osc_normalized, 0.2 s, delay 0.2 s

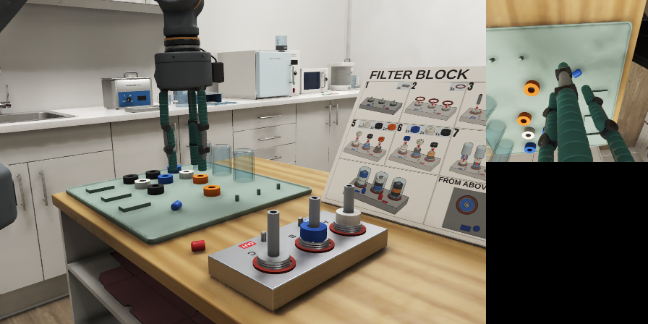R 454 -56 101, 1 -1 -100, -77 -64 0, 48. Base. Camera 40 -687 267, 64 74 -22, 75 -66 -2

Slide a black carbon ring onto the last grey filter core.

[0.001, 0.287, -0.037, 0.000, 0.000, 0.000, 0.24, 0.000, 0.000, 0.000]
